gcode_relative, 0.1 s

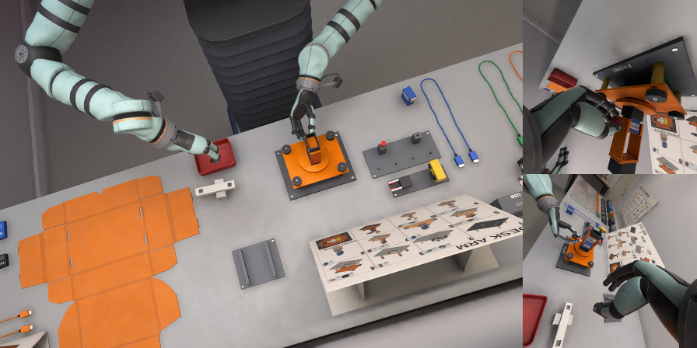R 426 -207 242, -1 0 -100, 54 84 0, 32, tips 13 17 105, 21 61 105, 5 62 105. L 394 46 103, 100 -4 3, 2 79 62, 6, tips 12 -30 104, 20 -49 105, 5 -48 105. Base. Camera 854 -46 1124, -36 -5 -93, 26 95 -15

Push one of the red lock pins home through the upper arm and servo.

T2 G91 G1 X0.0 Y0.0 Z0.0 A0.0 B0.0 C0.0 S0.0
